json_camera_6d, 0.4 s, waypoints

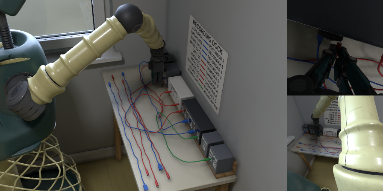R 73 -80 1959, 0 81 59, 26 57 -78, 8. Base. Camera 1904, 0 -81 -59
{"arm": {"position": [0.073, -0.080, 1.959], "rotation": [0.965, -0.154, 0.211, 0.261, 0.569, -0.780], "gripper": 0.008}, "base": [0.000, 0.000, 0.000]}

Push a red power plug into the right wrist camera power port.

{"arm": {"position": [0.080, -0.081, 1.959], "rotation": [0.965, -0.155, 0.211, 0.262, 0.569, -0.780], "gripper": 0.006}, "base": [0.000, 0.000, 0.000]}
